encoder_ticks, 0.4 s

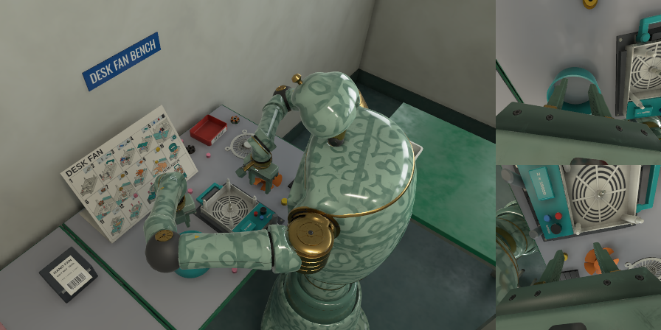R joints 64 35 -80 137 109 -128 70, 290 -110 123, 0 0 -100, 95 -30 0, 56. L joints 99 27 -112 95 112 -81 47, 483 125 110, 0 1 -100, -70 -72 0, 40. Torso joints 330. Base. Camera 35 716 1231, 22 -61 -76, -94 -34 0
2772,2445,1136,3604,3288,592,2840,56,3170,2356,770,3131,3328,1122,2584,40,330,0,0,2048

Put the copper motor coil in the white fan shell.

2692,2613,1276,3546,3264,649,2507,56,3170,2356,770,3129,3328,1122,2584,40,330,0,0,2048
